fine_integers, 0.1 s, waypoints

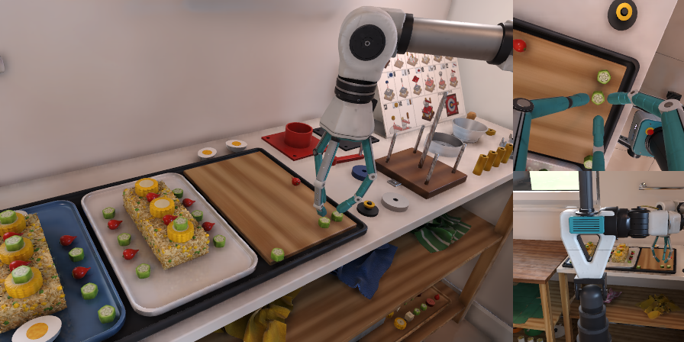R 429 -337 61, 0 1 -100, -95 32 0, 28, tips 0 -21 199, 18 10 199, -18 10 200. Camera 112 162 458, 61 -60 -51, -66 -75 9
42857,-33708,6142,-18316,25510,97,2833,0,-2075,19936,1787,1016,19942,-1773,1007,19950

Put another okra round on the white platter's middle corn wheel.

42890,-33652,3516,-18328,25506,86,2785,0,-2034,19931,1729,986,19951,-1712,982,19951
